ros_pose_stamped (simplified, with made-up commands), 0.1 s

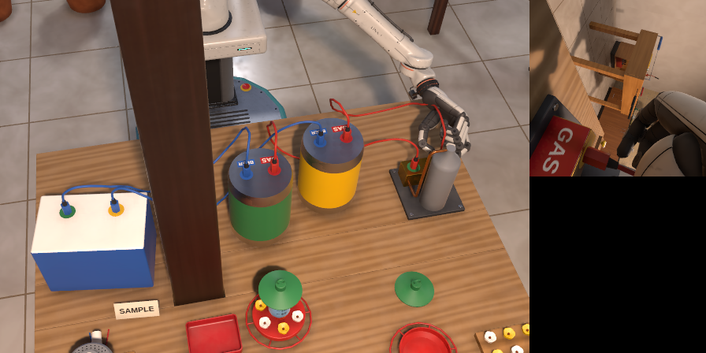R 761 568 112, 80 -45 -40, 50 87 1, 14, tips 24 41 155, 24 92 157, 9 62 103, -14 57 91, -31 55 83. Base. Camera 1821 -163 1563, -59 13 -79, 19 98 1
pose: {position: {x: 0.7612, y: 0.5679, z: 0.1123}, orientation: {x: 0.217, y: 0.808, z: -0.139, w: 0.530}}
gripper: {position: 0.0145}
thumb: {thumb_x: 0.0244, thumb_y: 0.0410, thumb_z: 0.1550}
index: {index_x: 0.0244, index_y: 0.0920, index_z: 0.1567}
middle: {middle_x: 0.0093, middle_y: 0.0617, middle_z: 0.1034}
ring: {ring_x: -0.0143, ring_y: 0.0573, ring_z: 0.0909}
little: {little_x: -0.0307, little_y: 0.0555, little_z: 0.0827}
base: {forward: 0.0000, left: 0.0000, turn_left: 0.000}

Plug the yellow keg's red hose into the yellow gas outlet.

pose: {position: {x: 0.7611, y: 0.5680, z: 0.1122}, orientation: {x: 0.217, y: 0.808, z: -0.139, w: 0.530}}
gripper: {position: 0.0135}
thumb: {thumb_x: 0.0245, thumb_y: 0.0421, thumb_z: 0.1549}
index: {index_x: 0.0246, index_y: 0.0920, index_z: 0.1564}
middle: {middle_x: 0.0092, middle_y: 0.0620, middle_z: 0.1052}
ring: {ring_x: -0.0143, ring_y: 0.0573, ring_z: 0.0927}
little: {little_x: -0.0295, little_y: 0.0554, little_z: 0.0865}
base: {forward: 0.0000, left: -0.0001, turn_left: 0.000}
